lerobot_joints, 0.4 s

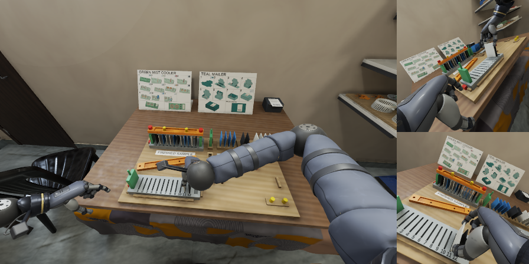R joints 78 28 -100 126 32 -88 123, 452 -18 929, 8 27 -96, 96 -26 0, 34, tips 15 13 125, 15 79 125, 7 45 63, -10 42 56, -22 42 51. L joints 3 78 -28 101 137 -39 -66, 436 315 882, 2 -43 -90, -69 65 -32, 47, tips 15 -4 124, 15 -88 126, 6 -43 74, -10 -40 66, -22 -39 59. Torso joints 717. Base. Head -10 41. Camera 133 -15 1437, 74 -13 -66, -18 -98 0
{"right_j1.pos": 77.8, "right_j2.pos": 28.1, "right_j3.pos": -99.7, "right_j4.pos": 125.6, "right_j5.pos": 32.0, "right_j6.pos": -88.1, "right_j7.pos": 122.9, "right_grip.pos": 35, "right_thumb_x.pos": 15.4, "right_thumb_y.pos": 13.4, "right_thumb_z.pos": 124.5, "right_index_x.pos": 15.4, "right_index_y.pos": 79.4, "right_index_z.pos": 125.5, "right_middle_x.pos": 6.7, "right_middle_y.pos": 45.0, "right_middle_z.pos": 63.1, "right_ring_x.pos": -10.4, "right_ring_y.pos": 42.0, "right_ring_z.pos": 55.9, "right_little_x.pos": -22.0, "right_little_y.pos": 42.1, "right_little_z.pos": 50.8, "left_j1.pos": 3.0, "left_j2.pos": 77.6, "left_j3.pos": -28.1, "left_j4.pos": 100.9, "left_j5.pos": 137.4, "left_j6.pos": -38.5, "left_j7.pos": -65.6, "left_grip.pos": 48, "left_thumb_x.pos": 14.6, "left_thumb_y.pos": -4.4, "left_thumb_z.pos": 124.4, "left_index_x.pos": 14.5, "left_index_y.pos": -88.4, "left_index_z.pos": 125.5, "left_middle_x.pos": 6.2, "left_middle_y.pos": -43.4, "left_middle_z.pos": 74.0, "left_ring_x.pos": -9.9, "left_ring_y.pos": -40.2, "left_ring_z.pos": 65.9, "left_little_x.pos": -21.6, "left_little_y.pos": -39.2, "left_little_z.pos": 59.4, "t1.pos": 717.4, "forward.pos": 0.0, "left.pos": 0.0, "turn_left.pos": 0.0, "pan.pos": -10.2, "tilt.pos": 41.3}

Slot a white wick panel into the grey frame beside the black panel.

{"right_j1.pos": 76.5, "right_j2.pos": 27.8, "right_j3.pos": -100.6, "right_j4.pos": 124.9, "right_j5.pos": 30.0, "right_j6.pos": -88.0, "right_j7.pos": 123.6, "right_grip.pos": 19, "right_thumb_x.pos": 16.2, "right_thumb_y.pos": 25.8, "right_thumb_z.pos": 123.3, "right_index_x.pos": 16.5, "right_index_y.pos": 67.9, "right_index_z.pos": 124.3, "right_middle_x.pos": 6.7, "right_middle_y.pos": 45.1, "right_middle_z.pos": 63.1, "right_ring_x.pos": -10.6, "right_ring_y.pos": 42.1, "right_ring_z.pos": 55.7, "right_little_x.pos": -21.6, "right_little_y.pos": 42.1, "right_little_z.pos": 50.7, "left_j1.pos": 3.0, "left_j2.pos": 77.6, "left_j3.pos": -28.1, "left_j4.pos": 101.0, "left_j5.pos": 137.4, "left_j6.pos": -38.5, "left_j7.pos": -65.6, "left_grip.pos": 49, "left_thumb_x.pos": 14.5, "left_thumb_y.pos": -4.5, "left_thumb_z.pos": 124.4, "left_index_x.pos": 14.6, "left_index_y.pos": -89.2, "left_index_z.pos": 125.5, "left_middle_x.pos": 6.2, "left_middle_y.pos": -43.8, "left_middle_z.pos": 73.5, "left_ring_x.pos": -9.9, "left_ring_y.pos": -40.2, "left_ring_z.pos": 65.5, "left_little_x.pos": -21.4, "left_little_y.pos": -39.2, "left_little_z.pos": 59.4, "t1.pos": 717.4, "forward.pos": 0.0, "left.pos": 0.0, "turn_left.pos": 0.0, "pan.pos": -10.2, "tilt.pos": 41.3}
